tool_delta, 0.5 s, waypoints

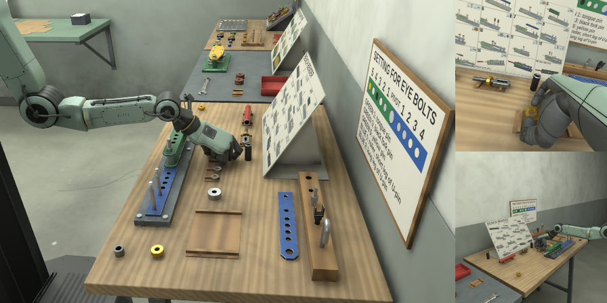R -21 624 1031, 13 93 35, 93 0 -36, 16, tips 23 31 129, 23 80 131, 8 52 80, -13 49 71. Base. Camera 626, -1 50 86, 100 1 0

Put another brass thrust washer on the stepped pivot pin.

R499484453502500496485t500503498i501495498m500501498r500501498 B500500500
